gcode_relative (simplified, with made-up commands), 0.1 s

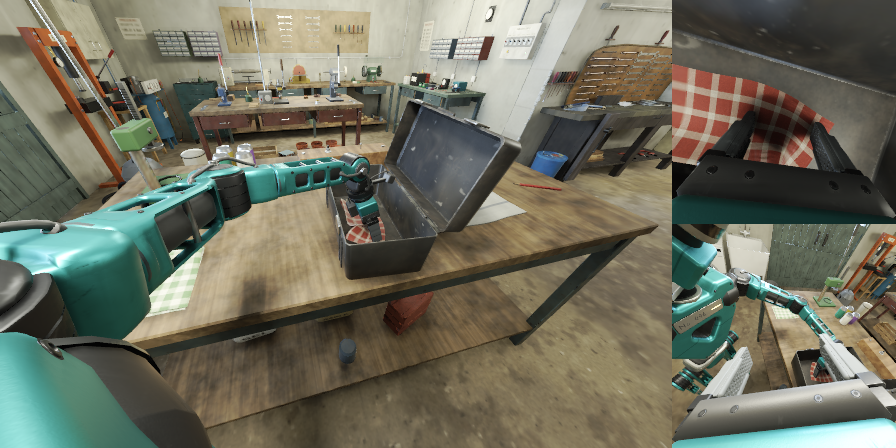R 380 -77 485, -29 83 -47, 78 49 40, 94. L 615 219 22, 21 -22 -95, -72 -70 0, 78. Camera 114 44 440, 68 40 -61, 51 -86 0

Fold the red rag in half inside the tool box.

T2 G91 G1 X0.5 Y0.8 Z-0.1 A0.1 B-0.3 C0.0 S83.8
